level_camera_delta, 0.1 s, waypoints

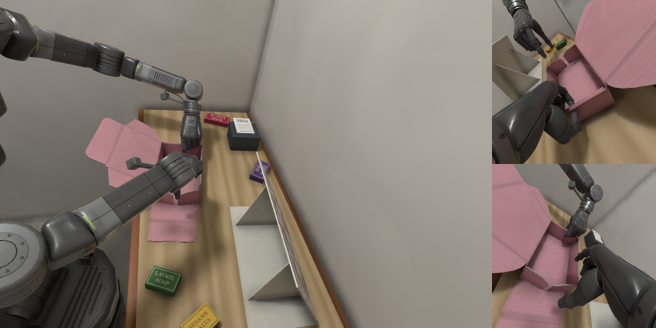R -80 588 563, 2 98 19, 9 -19 98, 60, tips 16 -5 124, 15 97 125, 6 44 74, -10 41 66, -21 39 60. L -109 660 793, -1 100 -6, -13 6 99, 1, tips 18 -34 105, 19 -55 108, 7 -45 63, -10 -42 56, -22 -41 51. Base. Camera 716, 12 65 75, 98 -19 0

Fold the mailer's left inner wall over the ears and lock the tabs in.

R500502488502503500492t500507499i500492497m500500500r501500500l501500500 L497510500500500502499t501490493i503519487m500500500r500500500l501501501 B500500500
